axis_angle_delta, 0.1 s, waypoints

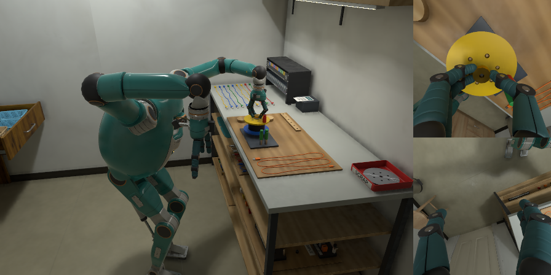R 368 -485 296, 0 0 -100, 0 100 0, 126, tips 0 -75 146, 12 74 147, -12 74 147. L 496 304 130, 0 0 -100, 89 -45 0, 22, tips 0 21 145, 12 -17 145, -12 -19 146. Base. Camera 569 -1283 785, -20 87 -45, 98 21 -2

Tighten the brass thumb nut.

right position: 0.0 0.0 0.0
left position: -0.1 -0.1 0.1; rotation: 0.00 0.00 -1.00 27.0; gripper: 0.8; thumb: 0.0 -1.4 -0.5; index: 0.0 0.7 -0.2; middle: 0.0 1.0 -0.3
base: 0.0 0.0 0.0
